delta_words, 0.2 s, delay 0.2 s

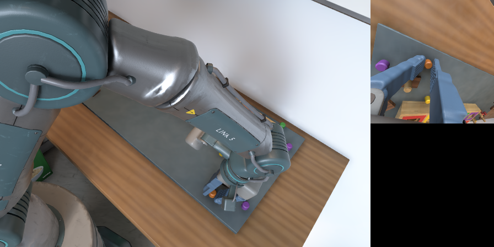R 118 630 297, -23 96 13, -83 -26 50, 17. Base. Camera 659, 7 78 63, 100 -9 0

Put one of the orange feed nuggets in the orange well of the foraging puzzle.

R up 22 tipaway 0 close 1 B500500500
